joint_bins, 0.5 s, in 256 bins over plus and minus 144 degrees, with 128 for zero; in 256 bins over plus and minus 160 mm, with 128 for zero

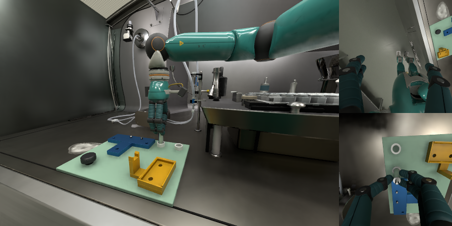R joints 79 76 -66 108 -86 88 111, 439 -291 967, -1 -1 -100, -47 88 -1, 11, tips 0 -14 145, 12 16 147, -12 13 146. L joints 115 65 -60 94 -62 115 -26, 397 189 1248, 0 0 -100, 0 -100 0, 126, tips 0 75 145, 12 -74 147, -12 -74 147. Torso joints 482. Base. Head -45 12. Camera 174 -66 1091, 69 -69 -21, -71 -71 0

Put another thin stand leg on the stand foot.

128 128 128 128 128 128 128 0 128 137 125 128 122 126 128 124 126 128 128 128 128 128 128 128 255 128 128 128 128 128 128 128 128 128 128 128 128 128 128 128
